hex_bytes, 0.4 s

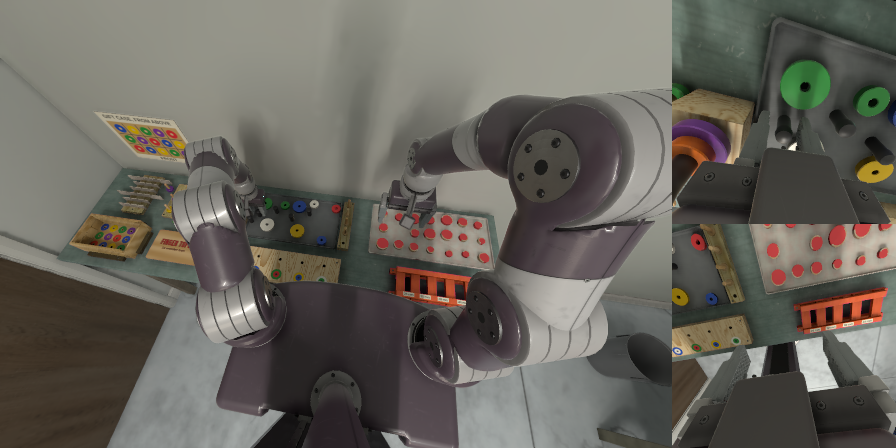R 169 555 316, 0 100 0, 99 0 -16, 94. L -309 845 514, 0 100 0, 100 0 -7, 36. Base. Camera 874, 0 88 48, 100 0 0

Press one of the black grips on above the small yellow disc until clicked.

800800800800800800000800800800800800800FFF800800800
